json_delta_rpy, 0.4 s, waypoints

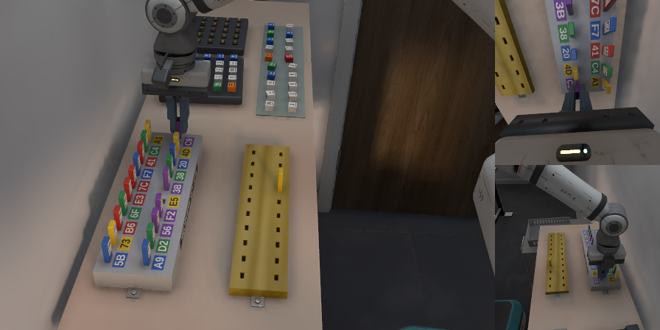R 706 -88 37, 0 0 -100, 100 5 0, 7. Camera 498 773 636, 8 -78 -62, -99 -12 3

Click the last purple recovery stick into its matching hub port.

{"arm": {"position": {"x": 0.4, "y": -0.2, "z": -20.8}, "rotation": {"roll": 0.0, "pitch": 0.0, "yaw": -0.1}, "grip": 0.00}}
